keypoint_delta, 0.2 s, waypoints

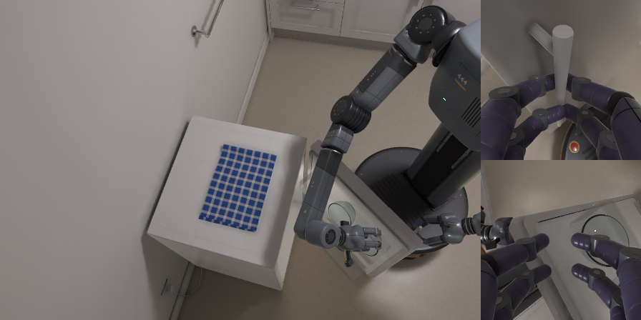R 281 1397 289, 69 72 5, -72 69 3, 26, tips 22 -23 175, 22 22 175, -22 23 176, -22 -23 176. L 478 1531 344, -76 65 4, 6 0 100, 0, tips 22 6 175, 22 -6 176, -22 -2 173, -22 9 177. Camera 1741, -12 90 41, 99 13 0

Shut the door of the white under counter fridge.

R499453507505495497499502498t500500501i500500500m500500500r500501500 L501501499499499500499499500t500473484i500538475m500533479r500459474
